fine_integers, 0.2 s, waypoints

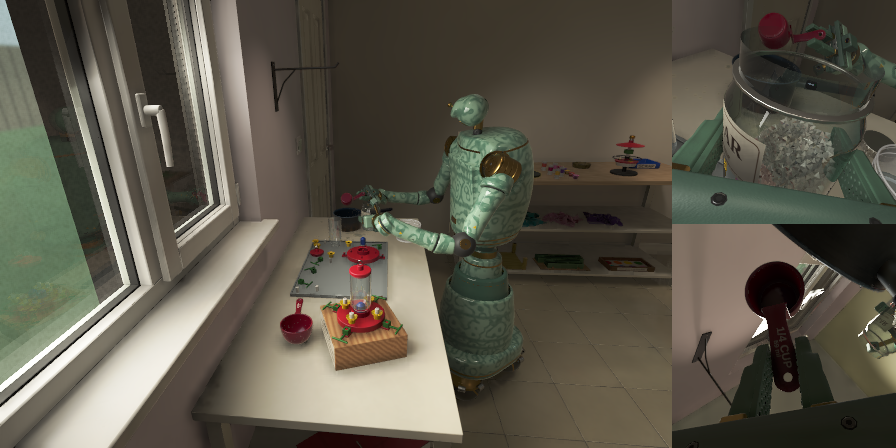R 554 -241 950, 65 71 29, -39 63 -67, 20. L 547 60 943, 17 -96 -21, -98 -17 0, 78. Base. Camera 754 1588 1525, -4 -93 -37, -100 5 -4
55436,-24083,95023,-9221,8905,439,2028,54712,5993,94287,15090,-12654,12143,7769,0,0,0

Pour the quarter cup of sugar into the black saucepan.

55423,-24067,95059,-9229,8889,438,0,54699,5989,94341,15087,-12650,12143,6767,-4,11,3
